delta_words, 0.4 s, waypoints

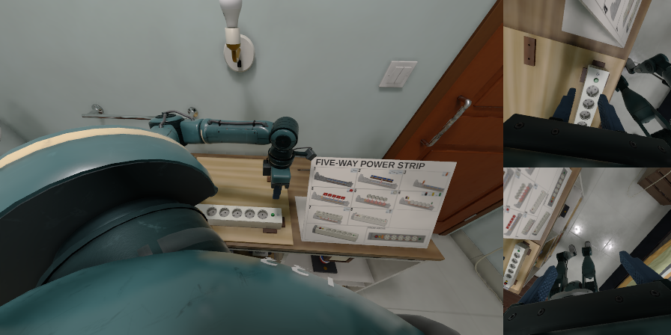R 381 164 4, 0 100 0, 68 0 -73, 110. L 77 426 333, 0 100 0, -4 0 -100, 40. Base. Head 47 45. Camera 601, 0 70 71, 100 0 0

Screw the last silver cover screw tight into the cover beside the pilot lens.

R right 0 L left 4 up 10 away 6 cw 1 B500500500
